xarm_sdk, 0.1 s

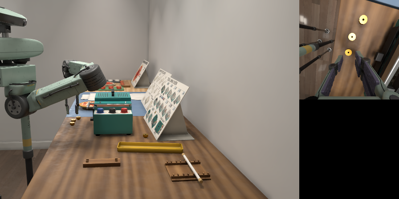R 274 309 86, 0 0 -100, 75 66 0, 34. Base. Camera 1209 -1003 473, -34 92 -20, 94 35 2
arm.set_servo_cartesian([274.4, 309.1, 85.7, 179.8, 0.0, 131.2])
arm.set_gripper_position(243)
base.move(0.0, 0.0, 0.0)

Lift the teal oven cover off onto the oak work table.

arm.set_servo_cartesian([290.9, 318.3, 136.7, 179.8, 0.0, 127.7])
base.move(0.1, 0.0, 0.0)
